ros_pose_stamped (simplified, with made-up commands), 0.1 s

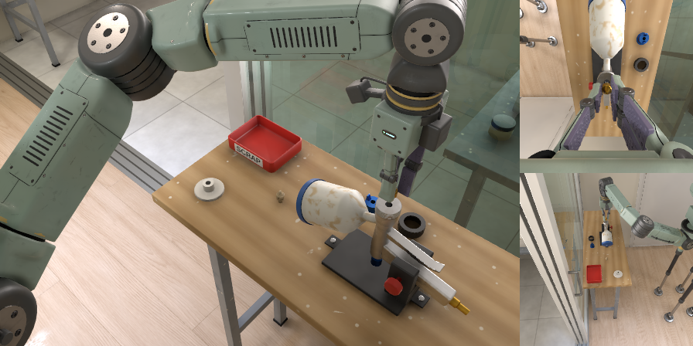R 683 -307 213, 0 0 -100, 99 -11 0, 13. Base. Camera 219 -448 714, 54 44 -72, 59 -80 -5
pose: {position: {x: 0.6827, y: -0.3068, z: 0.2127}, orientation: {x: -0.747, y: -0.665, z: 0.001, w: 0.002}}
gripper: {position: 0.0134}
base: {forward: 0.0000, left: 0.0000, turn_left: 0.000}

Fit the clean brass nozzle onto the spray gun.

pose: {position: {x: 0.6827, y: -0.3068, z: 0.2027}, orientation: {x: -0.746, y: -0.666, z: 0.001, w: 0.002}}
gripper: {position: 0.0000}
